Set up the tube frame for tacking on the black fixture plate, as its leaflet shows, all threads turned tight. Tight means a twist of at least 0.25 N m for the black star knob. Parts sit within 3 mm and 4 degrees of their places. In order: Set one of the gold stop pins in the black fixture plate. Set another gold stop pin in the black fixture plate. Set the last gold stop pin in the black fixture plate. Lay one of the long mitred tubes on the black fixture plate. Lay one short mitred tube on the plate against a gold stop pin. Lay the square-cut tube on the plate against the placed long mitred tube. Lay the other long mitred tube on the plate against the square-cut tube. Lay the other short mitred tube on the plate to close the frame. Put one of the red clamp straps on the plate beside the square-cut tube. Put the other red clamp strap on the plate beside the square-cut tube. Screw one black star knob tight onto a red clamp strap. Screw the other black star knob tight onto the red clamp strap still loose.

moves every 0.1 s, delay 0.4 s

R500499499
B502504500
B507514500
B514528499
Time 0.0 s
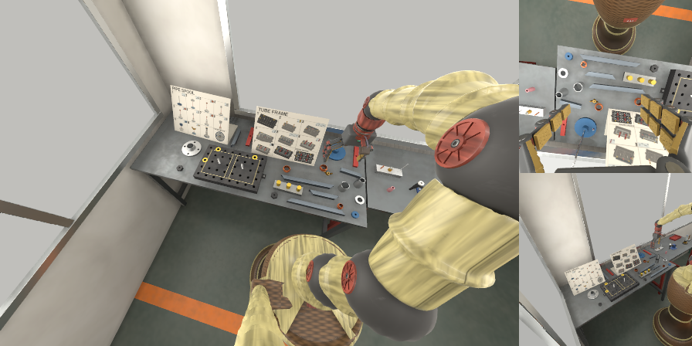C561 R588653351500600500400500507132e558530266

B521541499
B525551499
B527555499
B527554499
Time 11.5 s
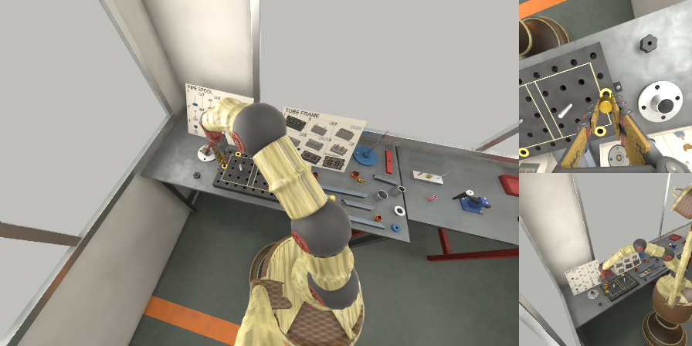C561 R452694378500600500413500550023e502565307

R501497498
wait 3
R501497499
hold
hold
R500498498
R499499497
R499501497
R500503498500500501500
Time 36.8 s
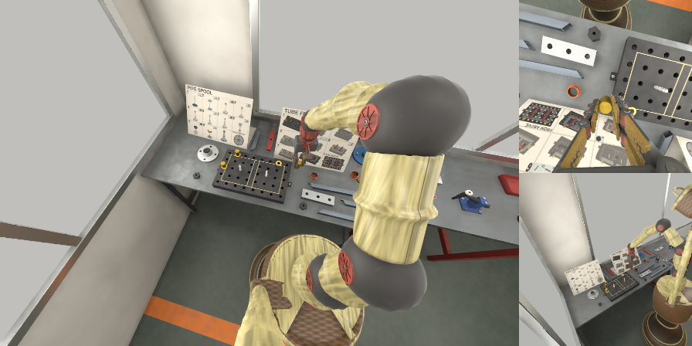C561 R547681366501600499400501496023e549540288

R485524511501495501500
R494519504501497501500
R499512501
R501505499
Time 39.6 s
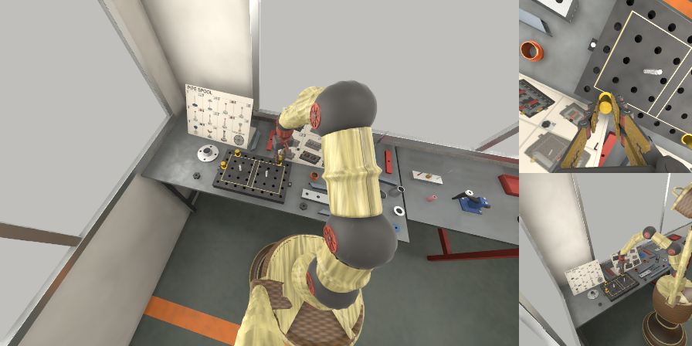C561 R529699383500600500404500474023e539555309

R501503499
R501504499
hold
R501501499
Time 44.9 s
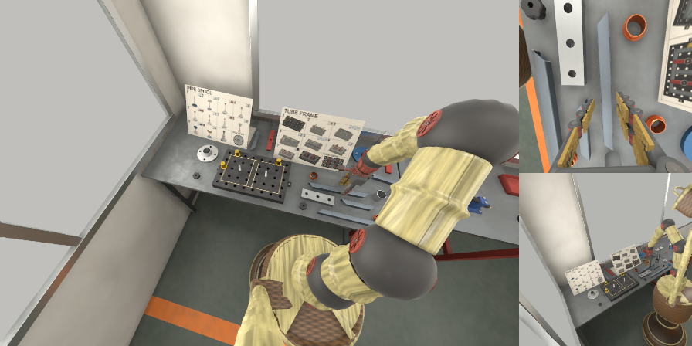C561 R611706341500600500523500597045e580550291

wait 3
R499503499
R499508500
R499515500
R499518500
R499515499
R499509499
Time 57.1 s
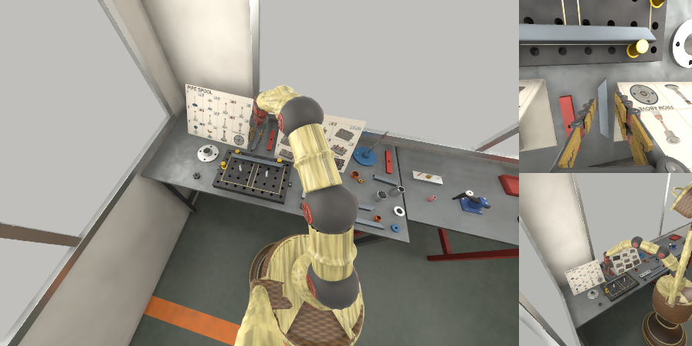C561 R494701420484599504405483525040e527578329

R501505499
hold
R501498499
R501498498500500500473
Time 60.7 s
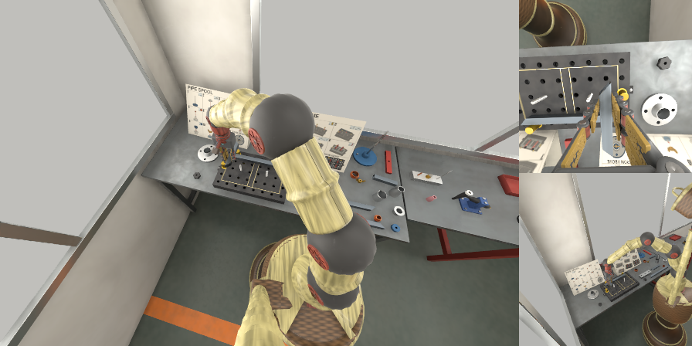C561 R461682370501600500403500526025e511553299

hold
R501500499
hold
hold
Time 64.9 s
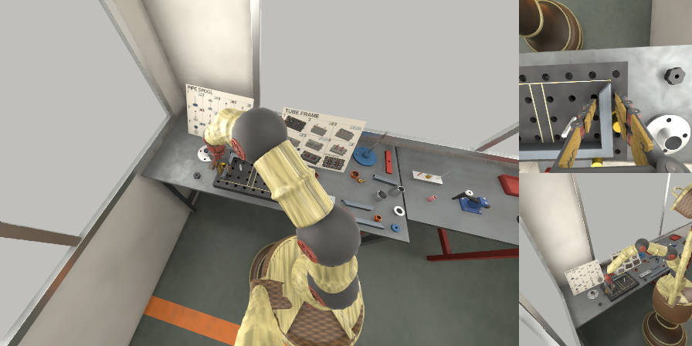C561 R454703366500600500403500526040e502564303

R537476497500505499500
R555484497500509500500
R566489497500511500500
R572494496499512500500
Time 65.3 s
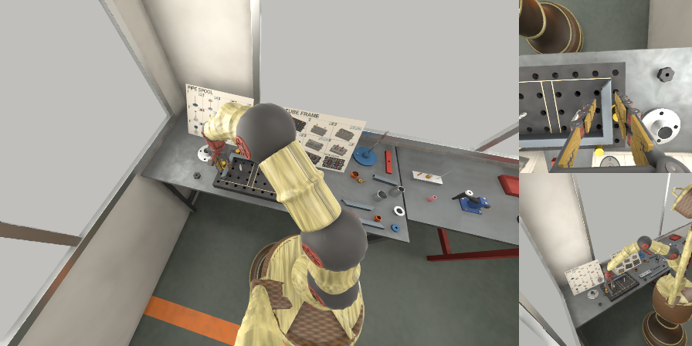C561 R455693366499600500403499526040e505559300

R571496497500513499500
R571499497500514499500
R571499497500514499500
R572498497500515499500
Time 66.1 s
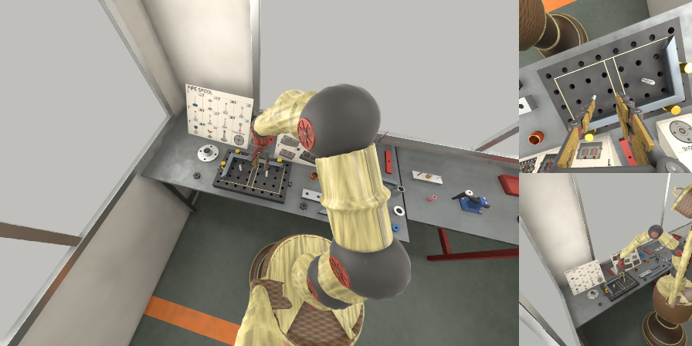C561 R506687364499600500416499555045e530546293

R572499497499517498500
R572499497499518499500
R572499497500518499500
R573499497500518499500
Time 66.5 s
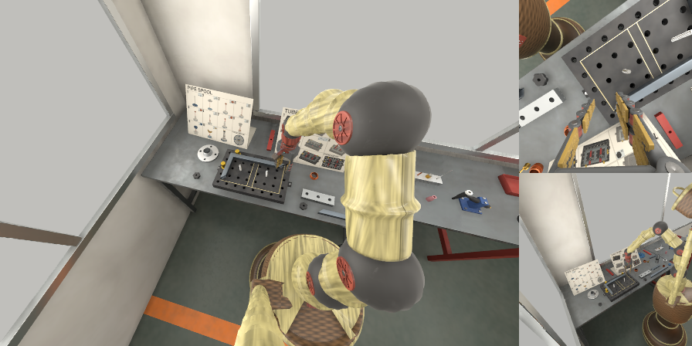C561 R534687363498600501431498573045e542543290

R573499497500518498500
R573499498500518498500
R572499497500518498500
R572498498500518499500
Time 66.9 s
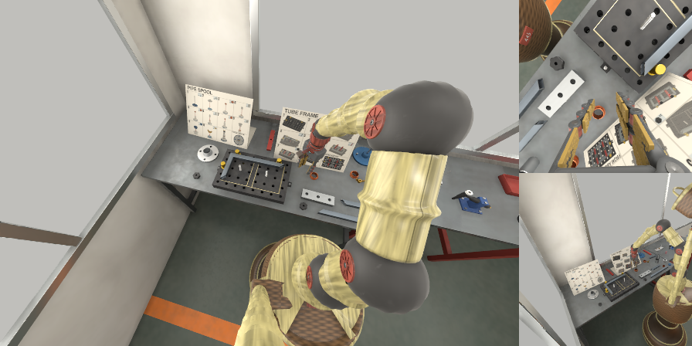C561 R563688362499600500452499588045e553543290

R572498497500518499500
R573499498500517499500
R572500497500517498500
R572499498500516498500
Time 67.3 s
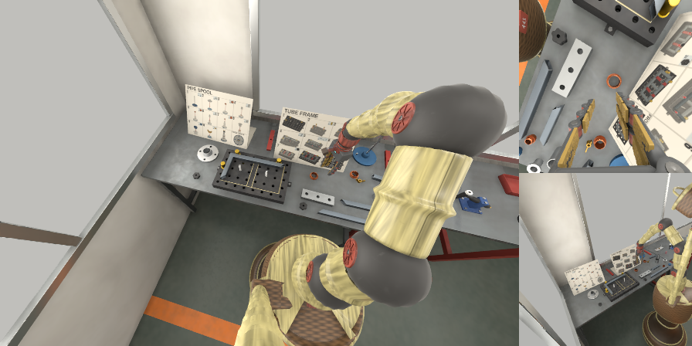C561 R592687361499600500475500597045e565544290

R572498498500516498500
R572499498500515499500
R571502498500514499500
R571505498500513499500
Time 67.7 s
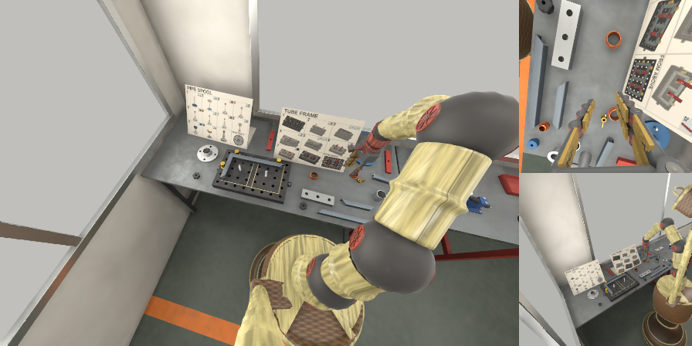C561 R620688360499600500499500600045e578548292

R569510497500513498500
R563517498500512498500
R553524498500510498500
R536529499500507499500
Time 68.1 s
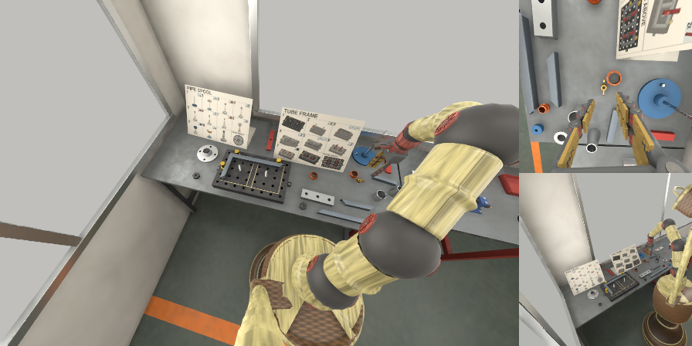C561 R649688359498600500520500598045e593555294

R520530499500505499500
R507524500
R501515500
R499505500
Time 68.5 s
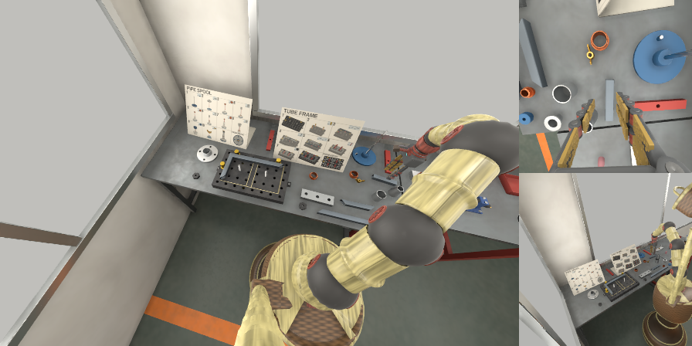C561 R673696358499600500535500594045e608567298

hold
hold
hold
hold
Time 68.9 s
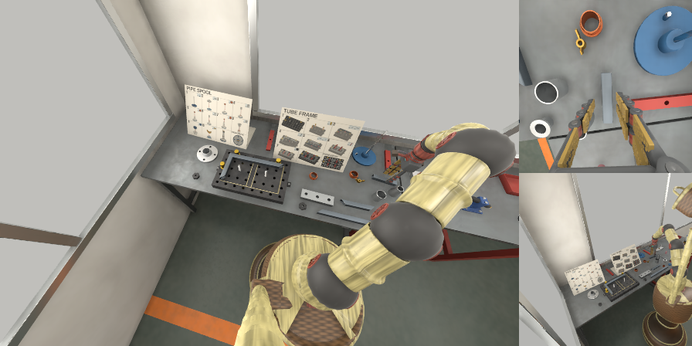C561 R676706357499600500538501593045e613575300

R498499500
R497499500
hold
hold
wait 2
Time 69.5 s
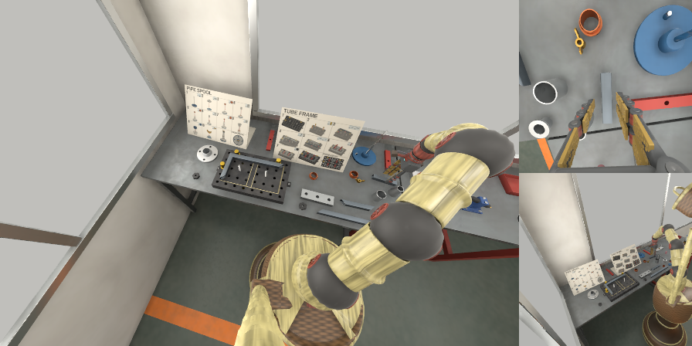C561 R676706358500600500538500593045e613575300

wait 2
R500502499
R500507500500501499500
R500514500
R500518500
R500515499
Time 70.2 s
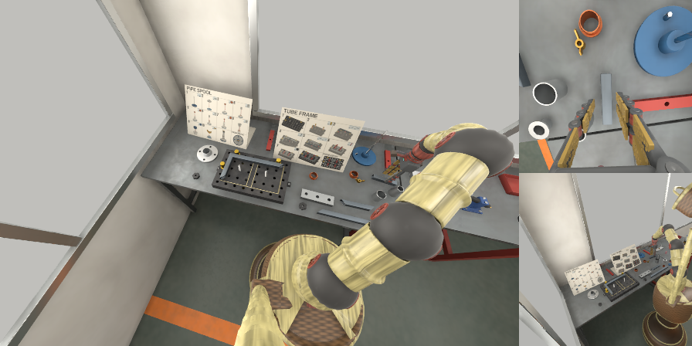C561 R676706358500600500538500593045e613575300

R500509499
R499502499
hold
hold
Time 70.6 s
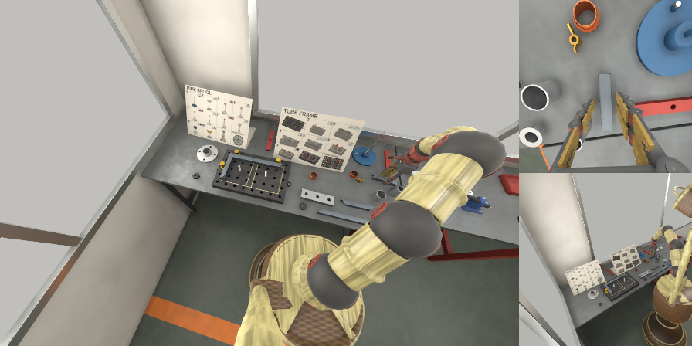C561 R677713358500600500539500592045e614579302

R499498499500500500468
hold
hold
hold
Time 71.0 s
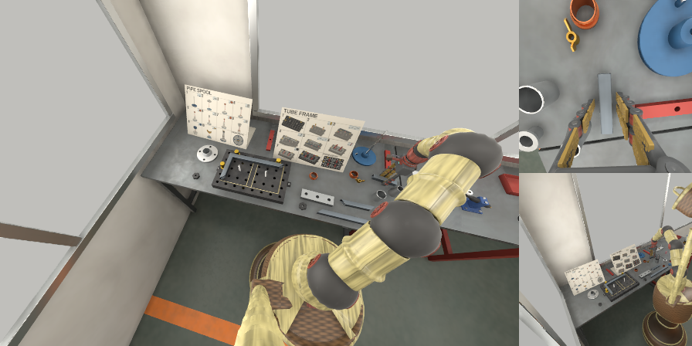C561 R677714358500600500538500592045e615580302

hold
hold
hold
hold
hold
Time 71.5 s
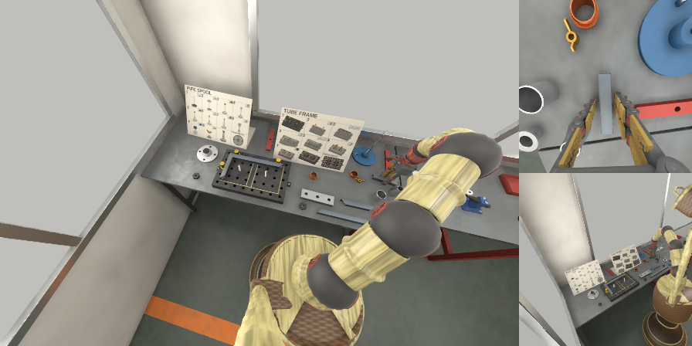C561 R677714358500600500538500592034e615580302

hold
R499492499
R499483499
R497467500500497500500
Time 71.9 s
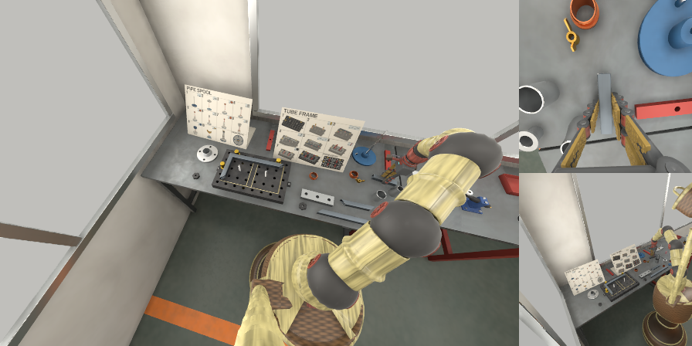C561 R677714358500600500538500592024e615580302

R493454499500494500500
R485442500500488500500
R473439500500484500500
R457448501500480500500
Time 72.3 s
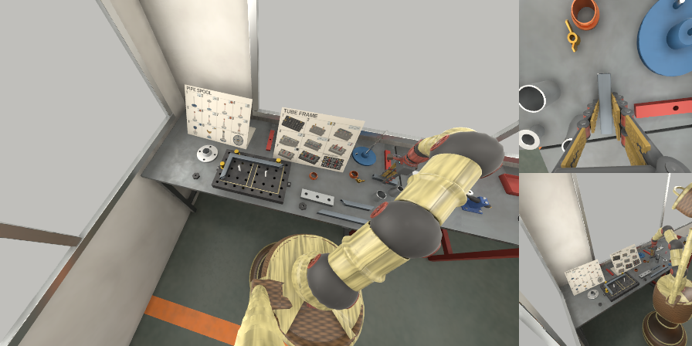C561 R677712358500600500538500592024e614579301

R444461501500478501500
R435477502499476501500
R432488502499475501500
R430496502499474501500
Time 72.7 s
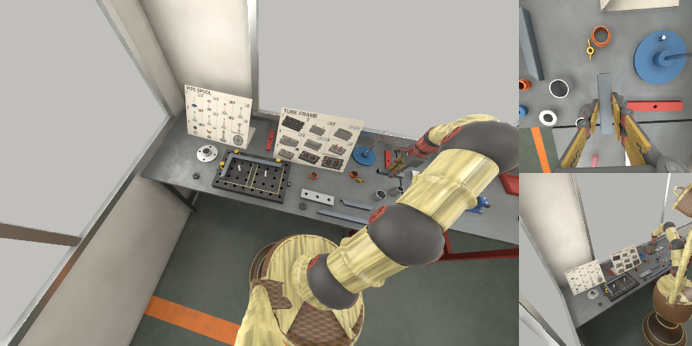C561 R671692358501600500524500597024e606566297

R429498502500473501500
R429498501500472501500
R429499501500472501500
R429499501500472501500
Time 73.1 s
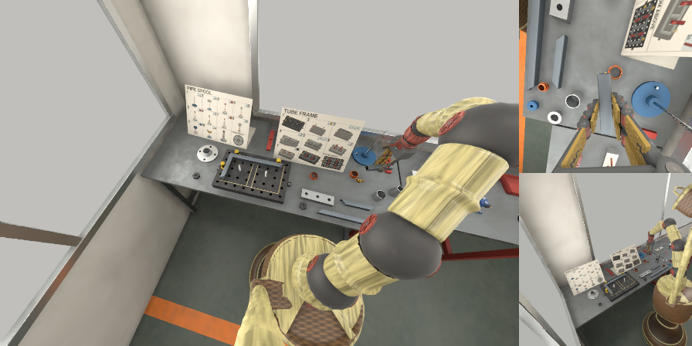C561 R647681360501600500492500600024e591553293

R429499502500472501500
R429499502500472501500
R429498502499473501500
R429498501499474501500
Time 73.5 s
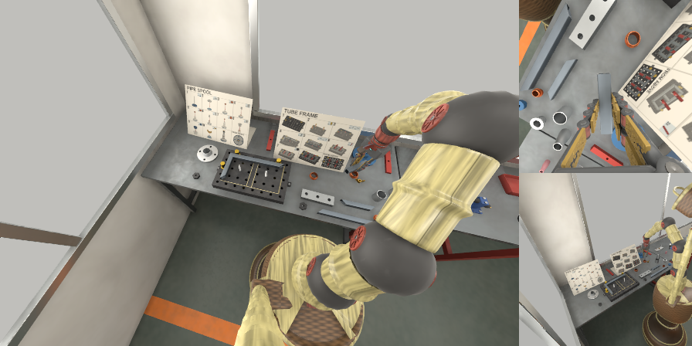C561 R619681361501600500455500589024e577546290

R429499502500476502500
R429499502500478502500
R430499502500479501500
R430499502500482501500
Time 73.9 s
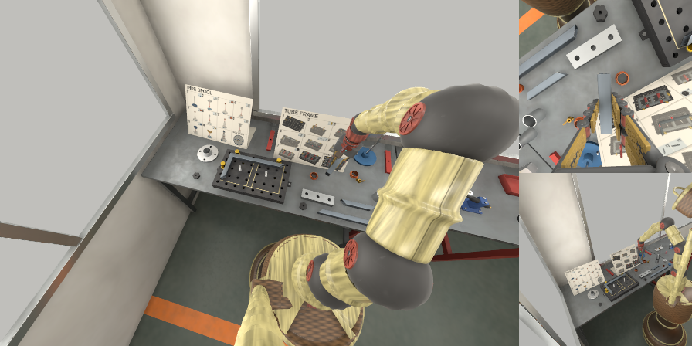C561 R591681362502600500425501566024e564542288

R430499501500485501500
R430499502500491502500
R430499502
R430499502
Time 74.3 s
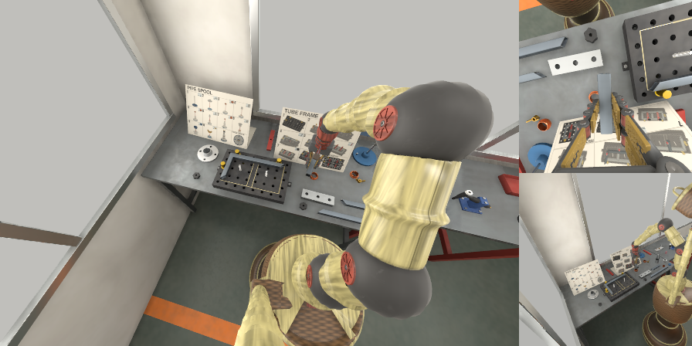C561 R563681363502600500408502539024e553541287

R430499502
R430499502
R432502502
R439510502
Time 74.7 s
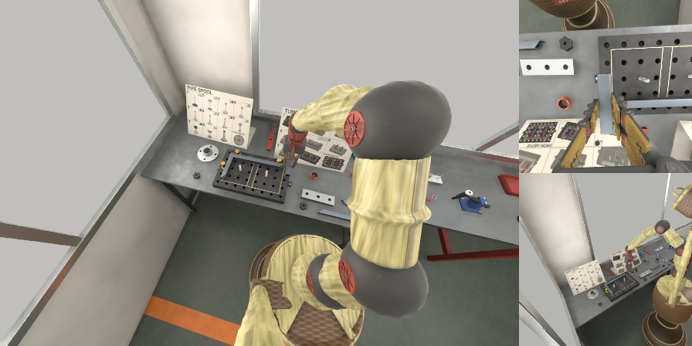C561 R535682364501600500403501525024e543541288

R450521501
R467528500
R483529499
R495523499
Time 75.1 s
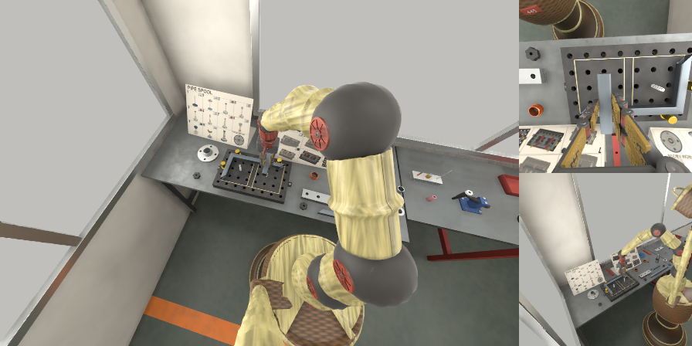C561 R507682365501600500403501525024e532544290

R500515499
hold
R500501499
hold
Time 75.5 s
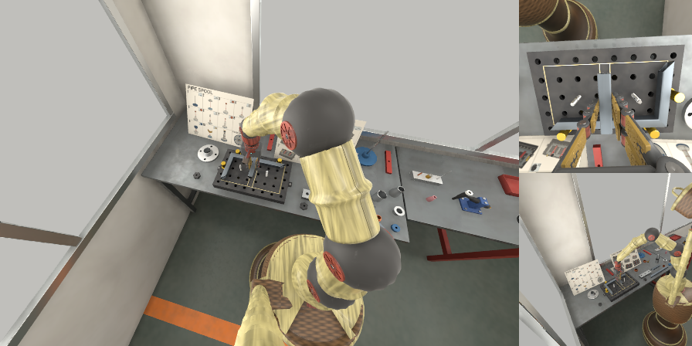C561 R492692366501600499403501525024e524550297

hold
hold
hold
R502497499
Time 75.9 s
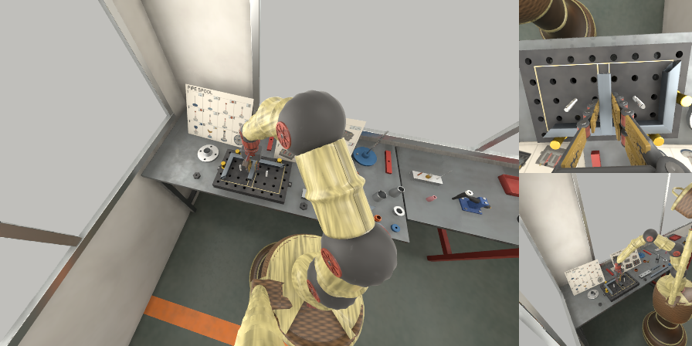C561 R492697366500600500403500526024e522552299

R503497499
hold
hold
hold
hold
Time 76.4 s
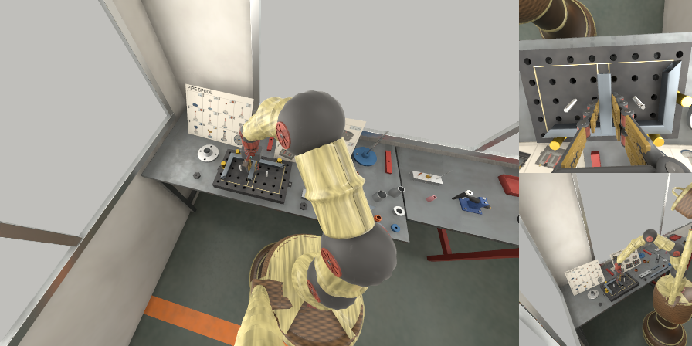C561 R492697366500600500403500526024e522552299

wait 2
R502500498
R502504498
R501508498501500499500
R501510498
R501509498
R501508499
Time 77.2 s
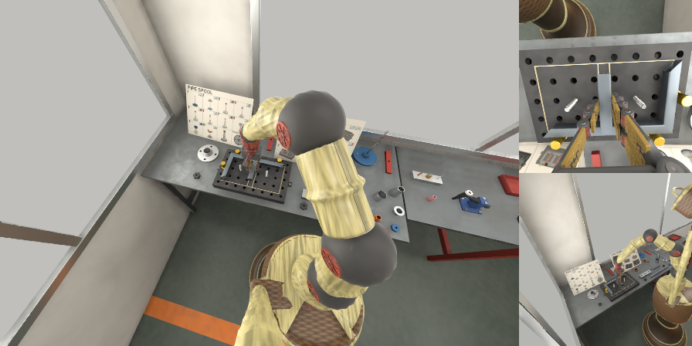C561 R492697366500600500403500526024e523552299

R501505500
R502503501
R502500502
R502499502
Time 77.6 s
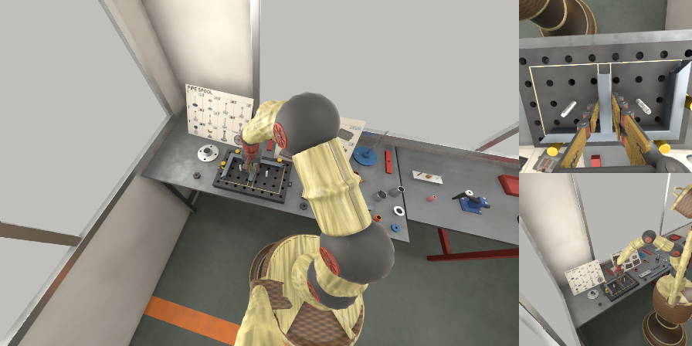C561 R492701365501600500403501526024e521555300

R501498501
R501498500
R500499499
R501500499
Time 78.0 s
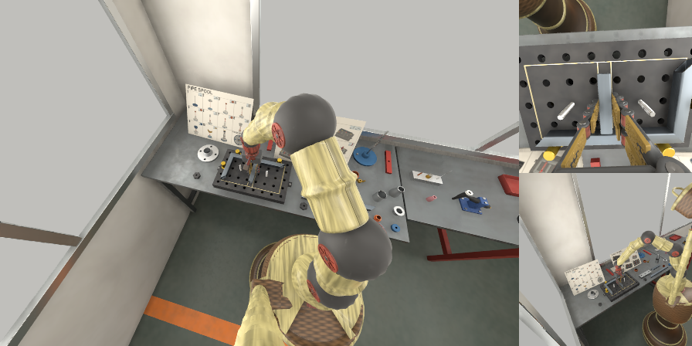C561 R493704366501600500403501526024e521556302

hold
R501500499
hold
hold
R501499499
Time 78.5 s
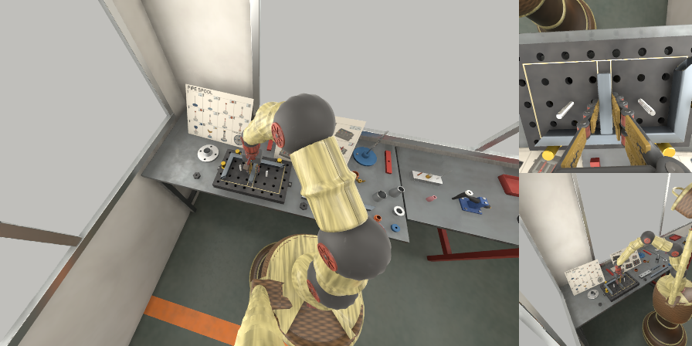C561 R492704367501600500403501526024e521556303

R501499499500500500515
hold
hold
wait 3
R501497498
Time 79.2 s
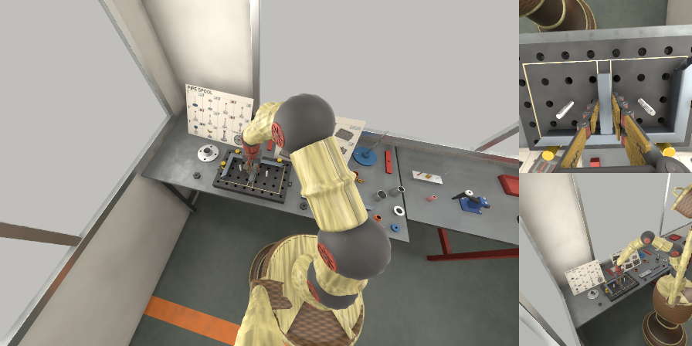C561 R492704367501600500403501526025e521557303

hold
hold
hold
R501492499
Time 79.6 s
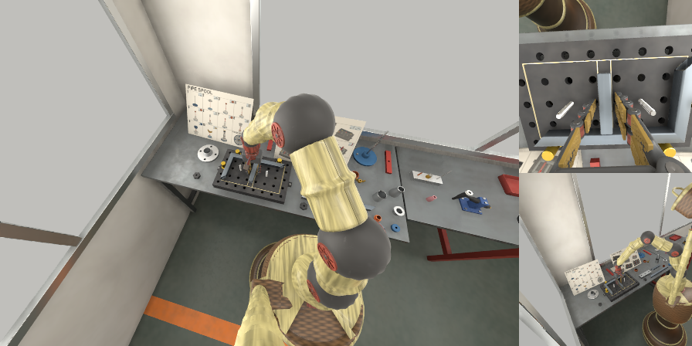C561 R493704366501600500403501526039e521557303

R501484499500500500505
R502473499
R506466497500498500500
R519466494500494500500
R534471489499490500500
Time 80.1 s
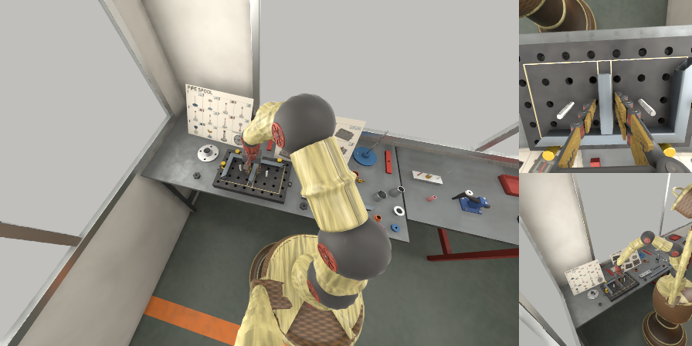C561 R493704366501600500403501526040e521556302

R551482484499486500500
R562490481500483500500
R567497478500480500500
R567498476499478500500
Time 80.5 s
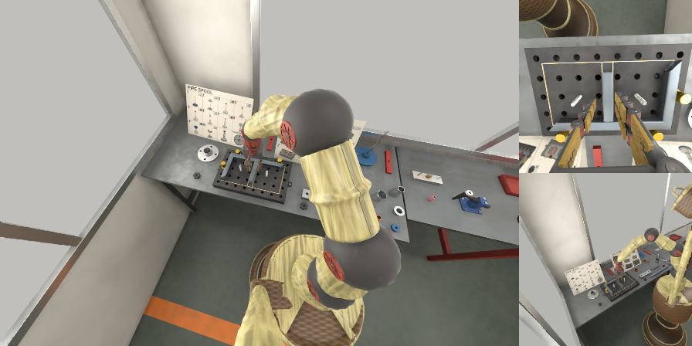C561 R496692365501600501402501522041e525549296

R566499474499476499500
R565499474500475499500
R565499472500475499500
R565499470499474499500
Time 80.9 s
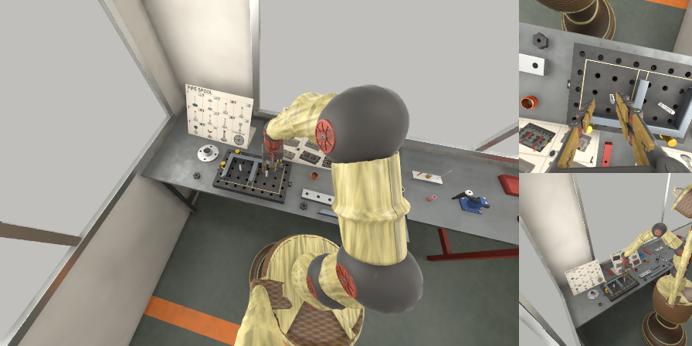C561 R518687359500600501400500499044e537543288

R564498468499474499500
R563499466500473499500
R561499464500474499500
R560499461500474498500
